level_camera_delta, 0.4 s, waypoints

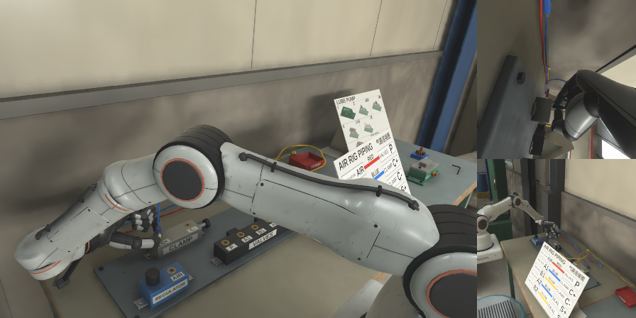R -171 562 736, 88 40 28, -21 -20 96, 0, tips 18 53 153, 26 80 155, 9 61 93, -14 58 82, -31 58 75. Base. Camera 627, 2 42 91, 100 -5 0

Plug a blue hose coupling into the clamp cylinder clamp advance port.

R503510500500500498500t511521489i504479488m500502496r500503497l500500499 B500500500
